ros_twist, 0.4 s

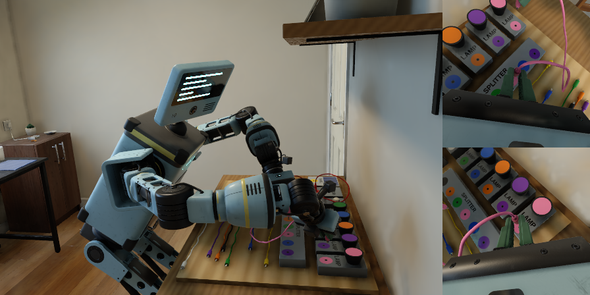R 671 -357 131, 32 58 -75, 87 -49 0, 11. L 561 -201 134, 34 -58 -74, -86 -51 0, 11. Base. Camera 587 -1313 631, -20 95 -25, 98 19 -6

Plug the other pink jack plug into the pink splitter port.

right_twist: {linear: {x: -0.009, y: -0.005, z: -0.069}, angular: {x: 0.00, y: 0.00, z: 0.00}}
right_gripper: {position: 0.000}
left_twist: {linear: {x: -0.004, y: 0.007, z: -0.080}, angular: {x: 0.00, y: 0.00, z: 0.00}}
left_gripper: {position: 0.000}
cmd_vel: {linear: {x: 0.000, y: 0.000}, angular: {z: 0.000}}
